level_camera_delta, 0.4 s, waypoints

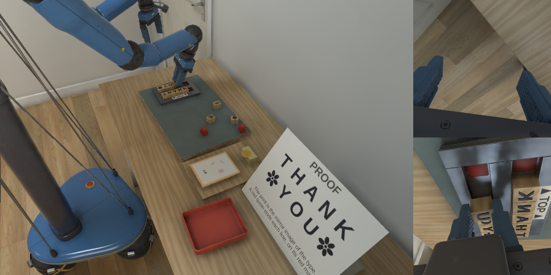R -130 759 1141, -34 94 -4, 44 12 -89, 27. L -252 657 1365, 9 100 3, -44 7 -89, 94. Camera 817, 0 70 72, 100 0 0

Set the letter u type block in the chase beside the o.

R499505500493501495473 L500500500
